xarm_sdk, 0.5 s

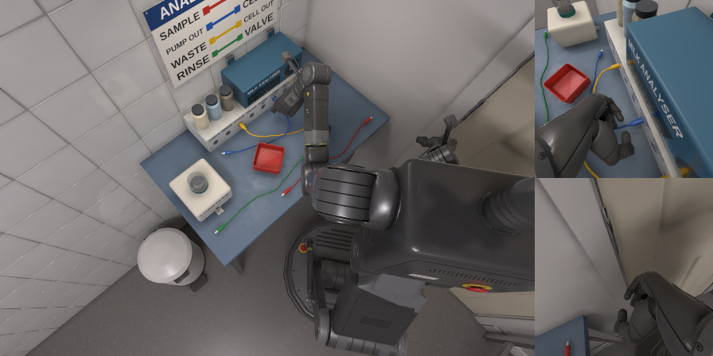R 362 -81 130, 64 30 -71, 25 -95 -17, 9, tips 17 30 106, 18 64 107, 6 44 74, -10 40 66, -22 39 60. L 468 391 64, 56 12 -82, 72 -56 41, 10, tips 17 -29 106, 17 -65 108, 6 -44 74, -10 -41 65, -21 -39 59. Base. Camera -196 338 958, 37 6 -93, 18 -98 1
right.set_servo_cartesian([361.6, -81.3, 130.1, -166.2, -43.4, 5.4])
right.set_gripper_position(78)
right.move_thumb(16.8, 30.0, 105.8)
right.move_index(17.6, 64.1, 107.5)
right.move_middle(6.4, 43.6, 74.3)
right.move_ring(-10.2, 40.1, 66.1)
right.move_little(-21.5, 38.9, 59.6)
left.set_servo_cartesian([467.6, 391.1, 64.2, 153.3, -23.2, 63.6])
left.set_gripper_position(90)
left.move_thumb(17.5, -29.1, 106.5)
left.move_index(17.5, -64.9, 107.9)
left.move_middle(6.3, -43.5, 74.4)
left.move_ring(-9.7, -41.1, 65.4)
left.move_little(-21.2, -39.1, 58.7)
base.move(0.0, 0.0, 0.0)

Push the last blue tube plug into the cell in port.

right.set_servo_cartesian([361.2, -81.4, 130.3, -166.2, -43.3, 5.4])
right.set_gripper_position(84)
right.move_thumb(16.9, 29.8, 105.9)
right.move_index(17.5, 63.7, 107.3)
right.move_middle(6.4, 43.7, 74.6)
right.move_ring(-10.2, 39.9, 65.5)
right.move_little(-21.3, 38.9, 59.7)
left.set_servo_cartesian([450.4, 386.3, 118.1, 156.9, -28.2, 42.4])
left.set_gripper_position(84)
left.move_thumb(17.3, -29.1, 106.4)
left.move_index(17.5, -64.4, 108.0)
left.move_middle(6.2, -43.7, 74.7)
left.move_ring(-9.7, -41.0, 65.8)
left.move_little(-20.8, -39.1, 59.0)
base.move(0.0, 0.1, 0.0)
